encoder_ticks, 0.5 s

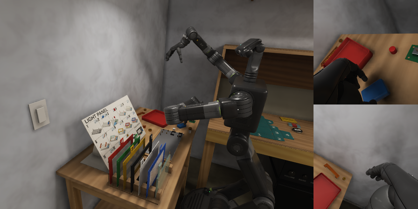R joints 120 32 -76 79 -98 98 -134, 519 -163 474, 0 0 -100, 100 0 0, 96, tips 15 -12 123, 21 106 124, 4 106 125, -13 107 122, -28 104 102. L joints 73 16 -96 114 34 -76 76, 373 -72 39, 1 0 -100, -88 48 -1, 27, tips 15 -16 124, 15 -75 125, 6 -43 74, -10 -40 66, -22 -39 60. Torso joints 363. Base. Camera 31 1109 656, 40 -84 -37, -89 -45 6
3413,2409,1180,2948,932,3166,525,96,15,-12,123,21,106,124,4,106,125,-13,107,122,-28,104,102,2874,2226,953,3342,2430,1181,2918,27,15,-16,124,15,-75,125,6,-43,74,-10,-40,66,-22,-39,60,363,0,0,2048

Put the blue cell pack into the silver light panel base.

3413,2409,1180,2948,932,3166,525,96,15,-12,123,21,106,124,4,106,125,-13,107,122,-28,104,102,2857,2225,942,3329,2415,1191,2916,32,15,-15,124,15,-79,126,6,-43,74,-11,-40,66,-21,-38,60,363,0,0,2048
